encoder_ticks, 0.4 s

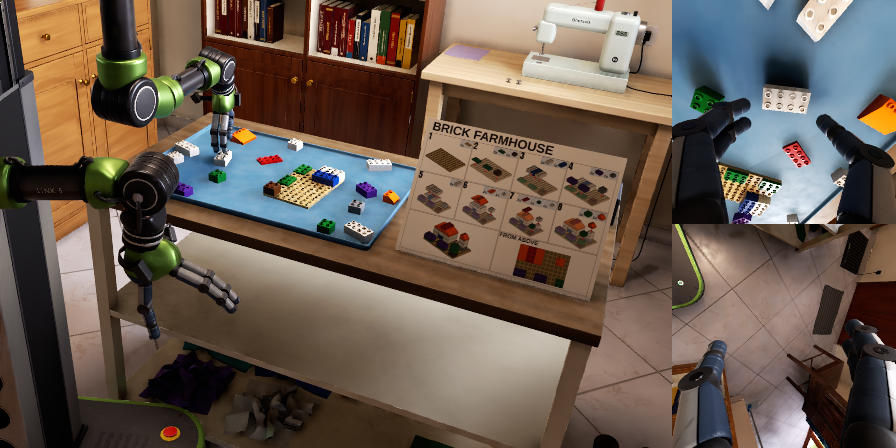R joints 1 -33 129 0 -105 0, 307 -227 122, 52 -2 -86, 86 -3 52, 126, tips 0 -75 146, 12 74 147, -12 74 147. L joints 70 -7 101 -12 -55 -160, 199 606 69, 1 0 -100, 6 100 0, 73, tips 0 45 145, 12 -44 147, -12 -44 146. Torso joints 724. Base. Camera 541 -1130 817, -2 87 -49, 100 6 7
2064,1673,3517,2048,853,2053,126,0,-75,146,12,74,147,-12,74,147,2848,1965,3195,1911,1421,225,73,0,45,145,12,-44,147,-12,-44,146,724,0,0,2048

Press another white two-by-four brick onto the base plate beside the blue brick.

2064,1673,3517,2048,854,2053,126,0,-75,146,12,74,147,-12,74,147,2865,1963,3183,1933,1442,186,73,0,46,145,12,-44,147,-12,-44,146,724,0,0,2048
